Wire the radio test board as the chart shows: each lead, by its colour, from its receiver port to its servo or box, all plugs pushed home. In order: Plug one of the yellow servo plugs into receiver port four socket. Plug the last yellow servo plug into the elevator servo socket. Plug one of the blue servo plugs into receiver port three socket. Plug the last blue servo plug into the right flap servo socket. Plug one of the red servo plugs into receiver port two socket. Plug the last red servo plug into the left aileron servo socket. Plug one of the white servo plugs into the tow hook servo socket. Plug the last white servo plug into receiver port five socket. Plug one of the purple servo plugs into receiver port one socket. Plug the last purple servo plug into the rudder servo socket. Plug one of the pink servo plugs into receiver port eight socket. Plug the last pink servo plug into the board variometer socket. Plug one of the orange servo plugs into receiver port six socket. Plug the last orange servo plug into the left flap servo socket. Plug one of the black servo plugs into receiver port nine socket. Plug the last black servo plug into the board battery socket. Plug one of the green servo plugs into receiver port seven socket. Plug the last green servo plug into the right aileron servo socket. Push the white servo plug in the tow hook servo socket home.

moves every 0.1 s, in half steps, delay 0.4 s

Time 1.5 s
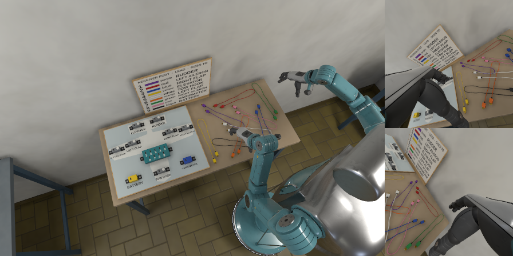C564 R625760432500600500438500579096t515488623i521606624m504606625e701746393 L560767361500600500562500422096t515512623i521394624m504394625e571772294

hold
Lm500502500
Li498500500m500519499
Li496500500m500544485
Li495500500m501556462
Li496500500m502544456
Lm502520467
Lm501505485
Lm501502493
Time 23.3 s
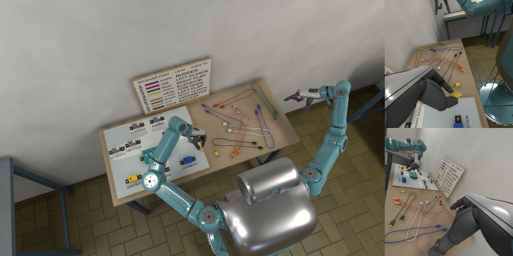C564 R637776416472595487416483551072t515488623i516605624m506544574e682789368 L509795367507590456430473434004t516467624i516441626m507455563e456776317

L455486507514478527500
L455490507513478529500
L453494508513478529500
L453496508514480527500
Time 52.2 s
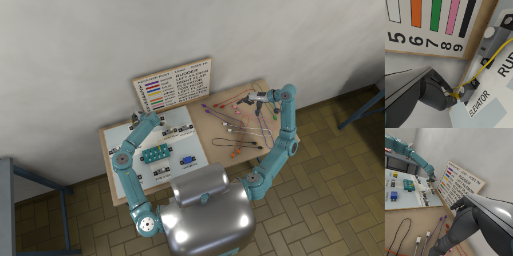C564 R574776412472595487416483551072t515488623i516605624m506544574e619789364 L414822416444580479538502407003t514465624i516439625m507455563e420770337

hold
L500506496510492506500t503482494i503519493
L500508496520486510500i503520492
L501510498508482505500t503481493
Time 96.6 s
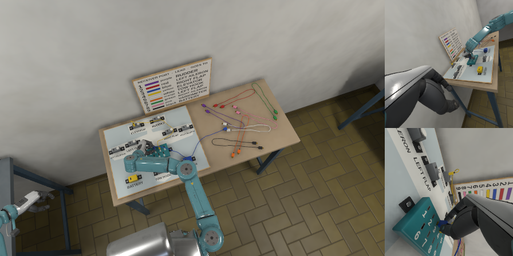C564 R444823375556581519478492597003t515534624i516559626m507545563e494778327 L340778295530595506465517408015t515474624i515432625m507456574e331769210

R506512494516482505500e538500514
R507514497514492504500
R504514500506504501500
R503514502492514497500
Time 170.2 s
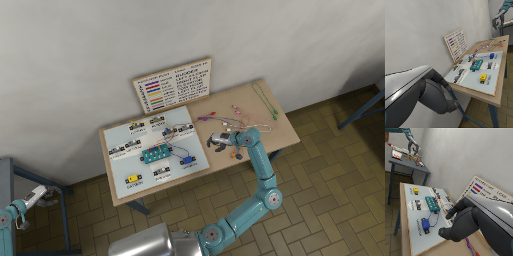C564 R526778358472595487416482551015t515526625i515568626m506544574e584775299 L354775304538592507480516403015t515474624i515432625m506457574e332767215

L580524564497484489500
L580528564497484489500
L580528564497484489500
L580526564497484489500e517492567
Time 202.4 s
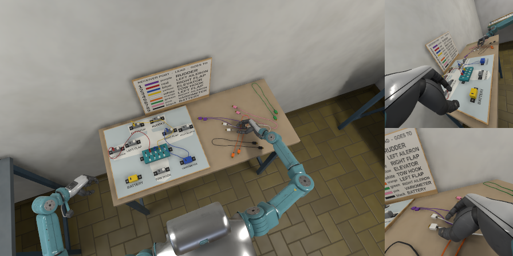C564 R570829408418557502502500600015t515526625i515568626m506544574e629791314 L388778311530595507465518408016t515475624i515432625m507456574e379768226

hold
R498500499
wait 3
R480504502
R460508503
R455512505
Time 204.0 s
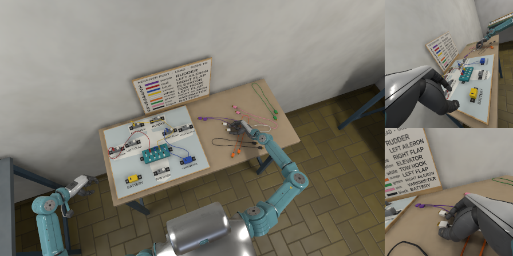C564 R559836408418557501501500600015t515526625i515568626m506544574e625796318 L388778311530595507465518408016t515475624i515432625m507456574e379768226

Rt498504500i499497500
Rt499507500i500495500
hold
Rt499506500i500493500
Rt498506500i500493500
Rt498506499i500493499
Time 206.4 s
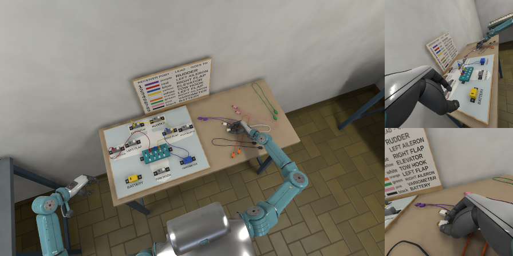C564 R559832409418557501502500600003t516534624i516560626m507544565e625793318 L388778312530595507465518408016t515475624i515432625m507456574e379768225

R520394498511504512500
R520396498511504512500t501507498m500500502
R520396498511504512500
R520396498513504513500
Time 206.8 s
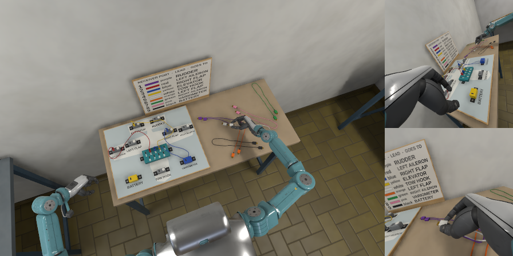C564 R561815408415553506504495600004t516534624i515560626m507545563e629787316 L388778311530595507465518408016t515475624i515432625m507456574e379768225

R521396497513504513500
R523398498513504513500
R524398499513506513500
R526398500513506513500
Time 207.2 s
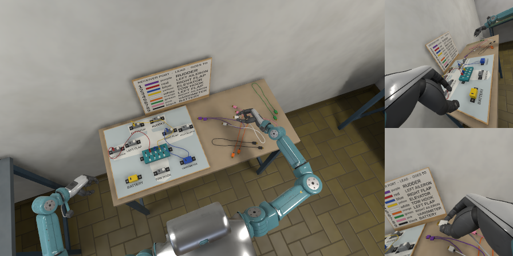C564 R565789408411544514509486599004t516534625i515560626m507545565e633779311 L388778311530595507465518408016t515475624i515432625m507456574e379768225

R526398500513504513500
R526398500513504513500
R524398499513506513500
R525400497515506514500
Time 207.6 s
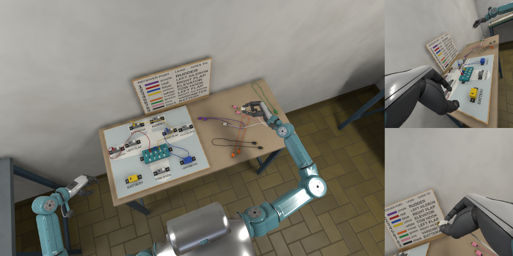C564 R570766408408534521514477596004t516534625i515560626m507545565e635775308 L388778311530595507465518408016t515475624i515432625m507456574e379768225

R527400498514506516500
R529400499514506516500e491492518
R527398498515506514500
R527398498517506515500
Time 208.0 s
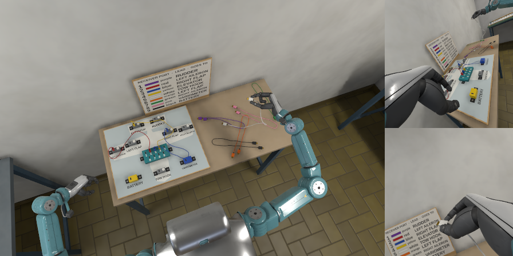C564 R576744408407522528520469593004t516534625i515560626m507545565e634774310 L388778311530595507465518408016t515475624i515432625m507456574e379768225

R529400499517506515500
R531402500515506517500
R529402499515506517500
R530400497515508517500t500508498i501492498
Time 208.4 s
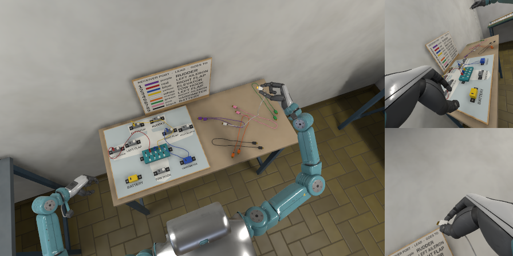C564 R582721407406509533528461588004t516534625i515560626m507545565e631773315 L388778311530595507465518408016t515475624i515432625m507456574e379768225

R532400498517508518500t501510497i502490497m500500499e472468530
R533402500519508519500t501511497i502489497
R535404501521508520500t501512496i502488496m500500498
R535406501521508520500t501513496i502487496
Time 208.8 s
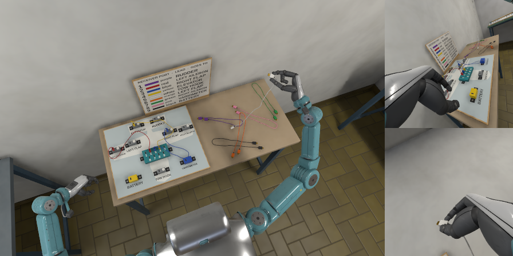C564 R589699407408494538536455582004t516534625i515560626m507545565e625769322 L388778311530595507465518408016t515475624i515432625m507456574e379768225

R536408499524510522500t501515495i502485495
R539414498525510525500
R538436500526512526500
R532466501526512526500
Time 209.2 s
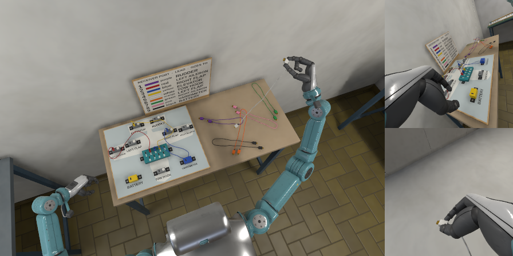C564 R596677407412476540547450573003t516534624i516560626m507545563e617761329 L388778311530595507465518408016t515475624i515432625m507456574e379768225

R524518503523510524500
R517556503520508522500
R511550502512504515500
hold
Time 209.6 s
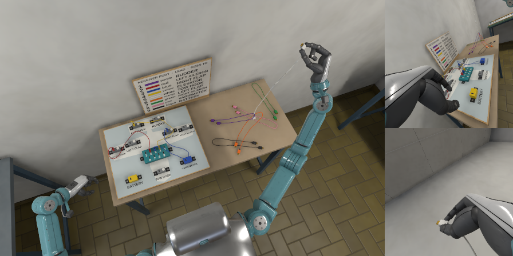C564 R604663407421453540561446558003t516534624i516560626m507545563e610757334 L388778311530595507465518408016t515475624i515432625m507456574e379768225

Rt501512497i502488496
Rt501508498i501492498
R500502500t501507498i501493498
Rm500500501
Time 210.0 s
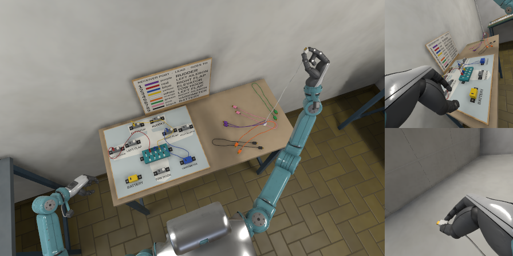C564 R607671407428441538569448551003t516534624i516560626m507545563e610769336 L388778312530595507465518408016t515475624i515432625m507456574e379768226

hold
Rm500500502
hold
hold
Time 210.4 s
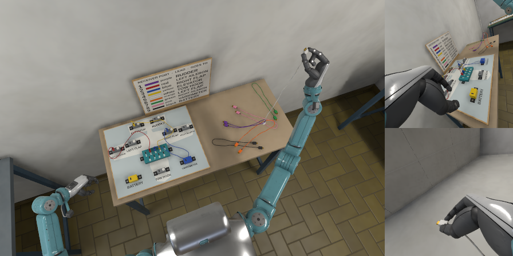C564 R607671407428441537569448551004t516534625i515560626m507545563e610769336 L388778311530595507465518408016t515475624i515432625m507456574e379768226

hold
hold
L510488504509506494500
L522474507518512486500
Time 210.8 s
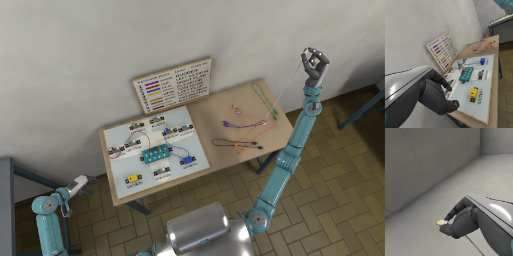C564 R607671407428441537569448551004t516534625i515560626m507545565e610769336 L388778311530595507465518408016t515475624i515432625m507456574e379768225

L526470507522514483500
L526472507522514483500
L527472510522514483500
L525472509521514485500
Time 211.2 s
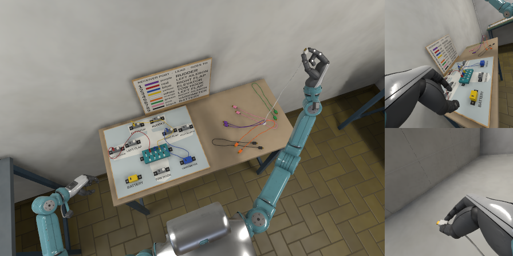C564 R607671407428441537569448551004t516534625i515560626m507545565e610769336 L391775312535593511462525411016t515475624i515432625m507456574e379769225

L516482505514508490500
hold
hold
hold
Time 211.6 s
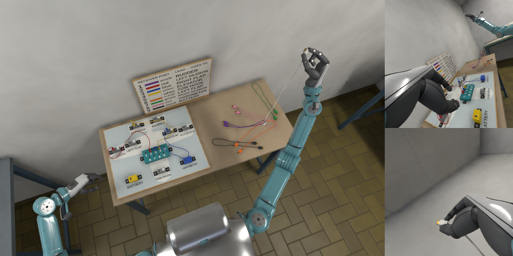C564 R607671407428441537569448551004t516534625i515560626m507545565e610769336 L397769314547585521457544421016t515475624i515432625m507456574e379769225

hold
hold
L500502500
L501502498
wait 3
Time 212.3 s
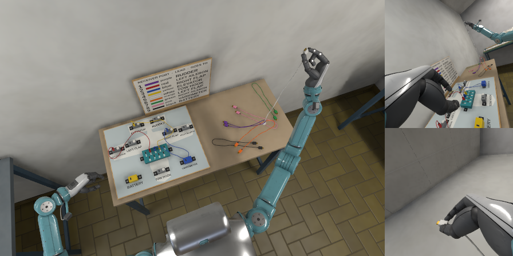C564 R607671407428441537569448551004t516534625i515560626m507545565e610769336 L398768315549584523457546422016t515475624i515432625m507456574e379769225

R499558502
R499616502e516606486
R501642503t501508498i501492498e503624483
R501576498t501510497i502490497m500500499e496568491
R499464497t501511497i502489497e501468506 L498500499
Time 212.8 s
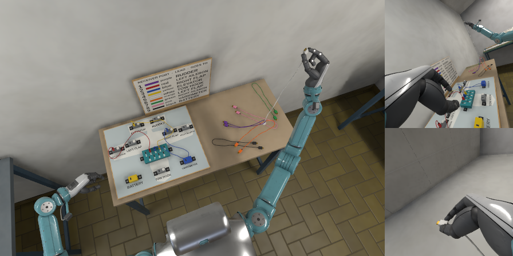C564 R607671407428441537569448551004t516534625i515560626m507545565e611773336 L398768314549584523457546422016t515475624i515432625m507456574e379769224

R499382497t501512496i502488496m500500498e500396514
R502384497t501511497i501489497e490396515
R503486499t501512497i501488496
R500592504t501513496i502487495
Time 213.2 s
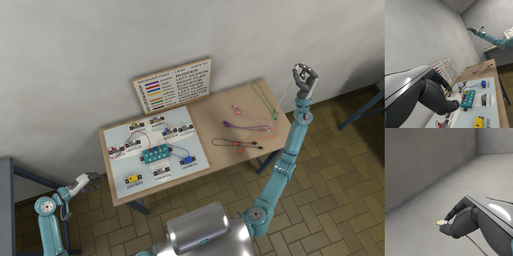C564 R607691407428441538569448551004t516534625i516560626m507545565e612785334 L398768315549584523457546422016t515475624i515432625m507456574e379770224

R502638504t501515496i502485495
R503562499t501515495
R498446499i502486495
R498372496t501513495i502486495
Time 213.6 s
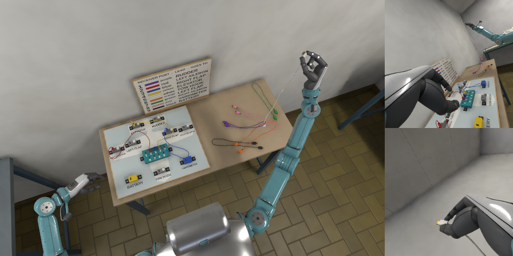C564 R607679407428441537568448551003t516534625i515560626m507545563e611781335 L397768314549584523457546422016t515475624i515432625m507456574e379770224

R502380497
R504434498500502500500t501514495
hold
hold
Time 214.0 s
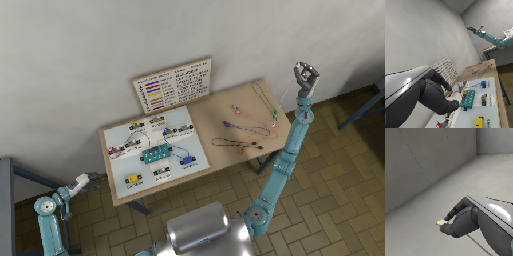C564 R607687407428441537569448551003t516535625i515560626m507545563e611784335 L398768314549584523457546422016t515475624i515432625m507456574e379770225

hold
hold
hold
hold
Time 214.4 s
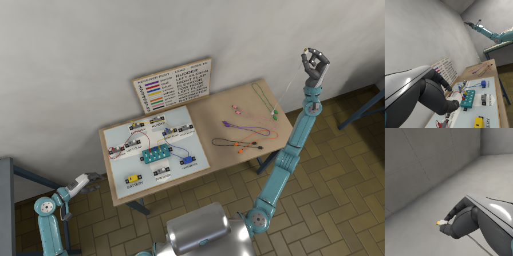C564 R607670407428441537569448550003t516534624i516560626m507545563e609769336 L398768314549584523457546422016t515475624i515432625m507456574e379770224

hold
hold
hold
hold
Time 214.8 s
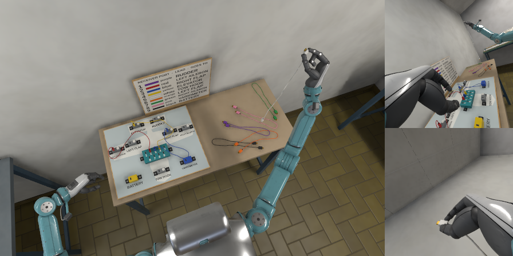C564 R607671407428441537569448550003t516534624i516560626m507545563e609769336 L398768314549584523457546422016t515475624i515432625m507456574e379770224

hold
hold
hold
hold
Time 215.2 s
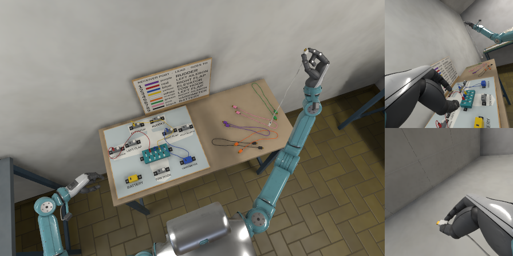C564 R607671407428441537569448550003t516534624i516560626m507545563e609769336 L398768314549584523457546422016t515475624i515432625m507456574e379770224

hold
hold
hold
hold
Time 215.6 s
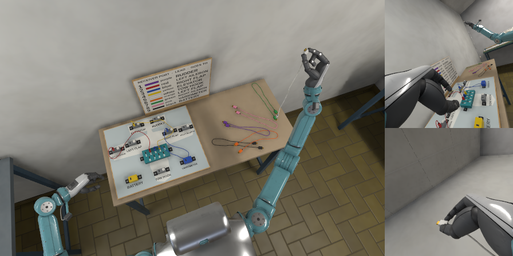C564 R607671407428441537569448550003t516534624i516560626m507545563e609769336 L398768314549584523457546422016t515475624i515432625m507456574e379770224

hold
hold
hold
hold
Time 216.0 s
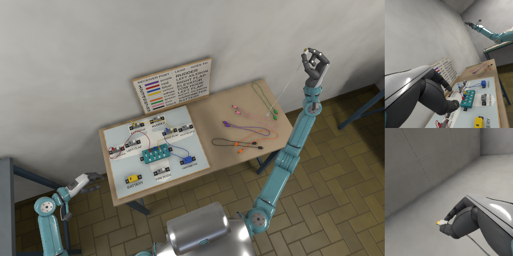C564 R607671407428441537569448550003t516534624i516560626m507545563e609769336 L398768314549584523457546422016t515475624i515432625m507456574e379770224

hold
hold
hold
hold
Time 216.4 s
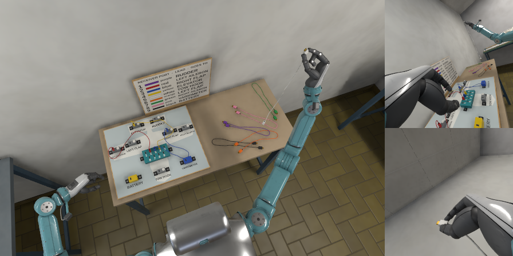C564 R607671407428441537569448550003t516534624i516560626m507545563e609769336 L398768314549584523457546422016t515475624i515432625m507456574e379770224

hold
hold
hold
hold
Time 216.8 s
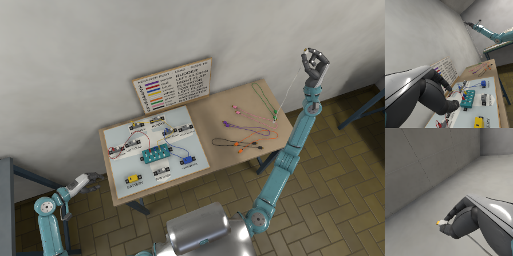C564 R607671407428441537569448550003t516534624i516560626m507545563e609769336 L398768314549584523457546422016t515475624i515432625m507456574e379770224

hold
hold
hold
hold
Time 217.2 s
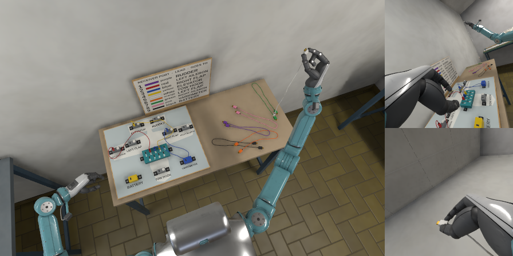C564 R607671407428441537569448550003t516534624i516560626m507545563e609769336 L398768314549584523457546422016t515475624i515432625m507456574e379770224

hold
hold
hold
hold
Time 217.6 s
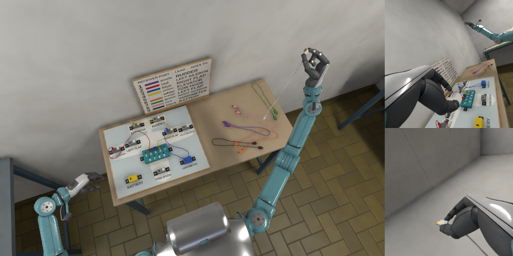C564 R607671407428441537569448550003t516534624i516560626m507545563e609769336 L398768314549584523457546422016t515475624i515432625m507456574e379770224

hold
hold
hold
hold
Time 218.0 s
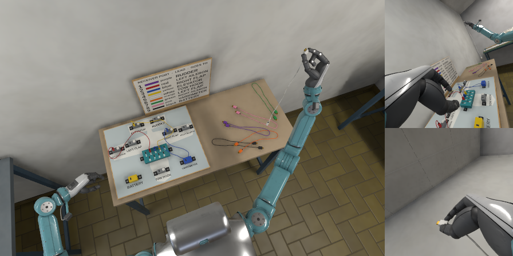C564 R607671407428441537569448550003t516534624i516560626m507545563e609769336 L398768314549584523457546422016t515475624i515432625m507456574e379770224

hold
hold
hold
hold
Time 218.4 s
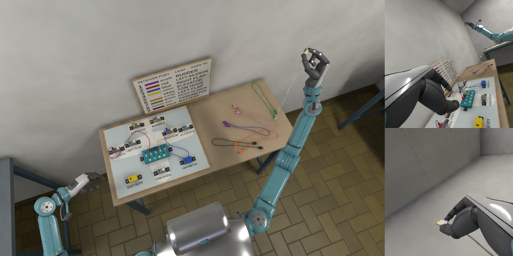C564 R607671407428441537569448550003t516534624i516560626m507545563e609769336 L398768314549584523457546422016t515475624i515432625m507456574e379770224

hold
hold
hold
hold
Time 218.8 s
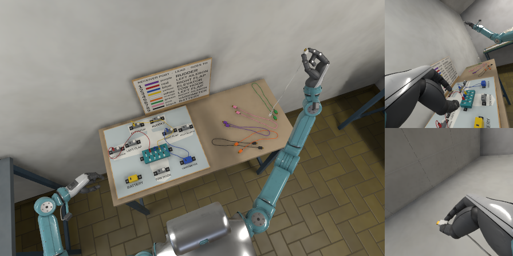C564 R607671407428441537569448550003t516534624i516560626m507545563e609769336 L398768314549584523457546422016t515475624i515432625m507456574e379770224

hold
hold
hold
hold
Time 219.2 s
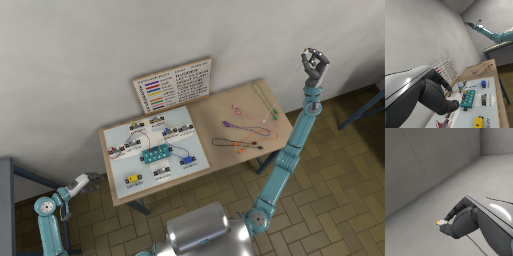C564 R607671407428441537569448550003t516534624i516560626m507545563e609769336 L398768314549584523457546422016t515475624i515432625m507456574e379770224

hold
hold
hold
hold
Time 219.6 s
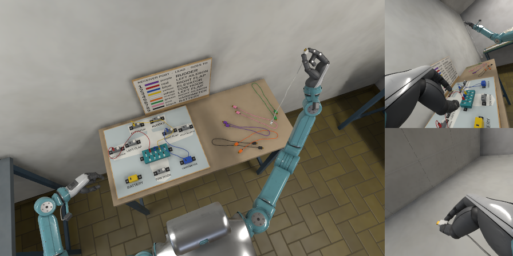C564 R607671407428441537569448550003t516534624i516560626m507545563e609769336 L398768314549584523457546422016t515475624i515432625m507456574e379770224

hold
hold
hold
hold
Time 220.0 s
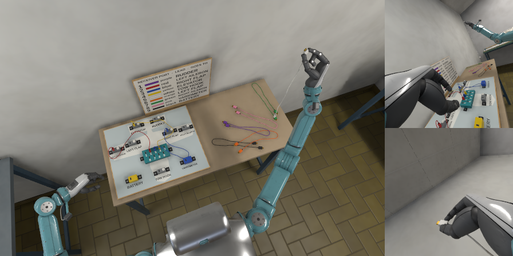C564 R607671407428441537569448550003t516534624i516560626m507545563e609769336 L398768314549584523457546422016t515475624i515432625m507456574e379770224

hold
hold
hold
hold
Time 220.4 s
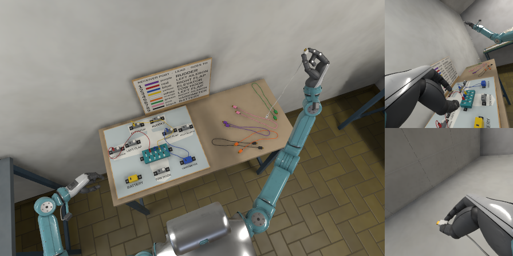C564 R607671407428441537569448550003t516534624i516560626m507545563e609769336 L398768314549584523457546422016t515475624i515432625m507456574e379770224

hold
hold
hold
hold
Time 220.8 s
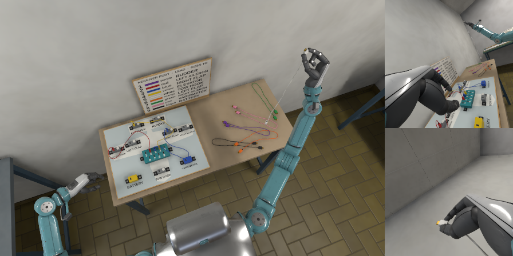C564 R607671407428441537569448550003t516534624i516560626m507545563e609769336 L398768314549584523457546422016t515475624i515432625m507456574e379770224

hold
hold
hold
hold
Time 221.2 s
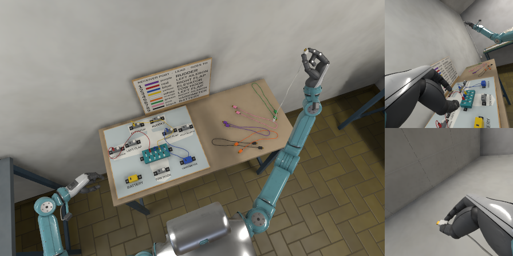C564 R607671407428441537569448550003t516534624i516560626m507545563e609769336 L398768314549584523457546422016t515475624i515432625m507456574e379770224

hold
hold
hold
hold
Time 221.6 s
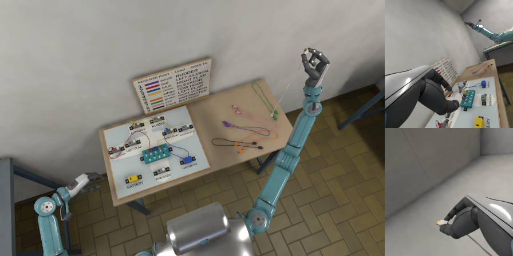C564 R607671407428441537569448550003t516534624i516560626m507545563e609769336 L398768314549584523457546422016t515475624i515432625m507456574e379770224

hold
hold
hold
hold
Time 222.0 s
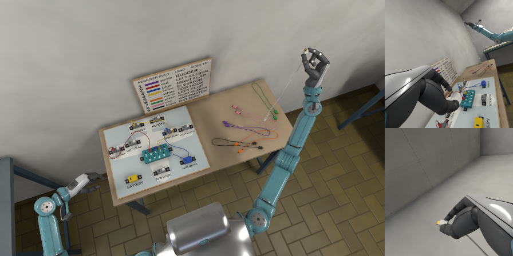C564 R607671407428441537569448550003t516534624i516560626m507545563e609769336 L398768314549584523457546422016t515475624i515432625m507456574e379770224

hold
hold
hold
hold
